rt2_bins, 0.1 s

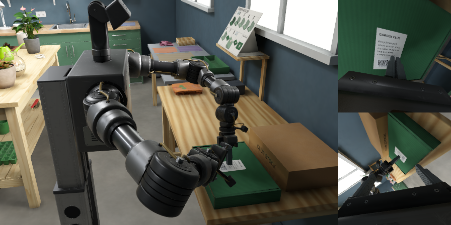R 443 -196 1041, 46 74 -49, -47 -27 -84, 110. L 535 12 902, 2 -31 -95, 6 -95 31, 3. Base. Camera 194 -1120 1658, 7 91 -41, 100 -9 -2

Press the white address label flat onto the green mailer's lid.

0 128 128 128 128 128 128 1 124 128 128 128 128 128 240 128 128 128
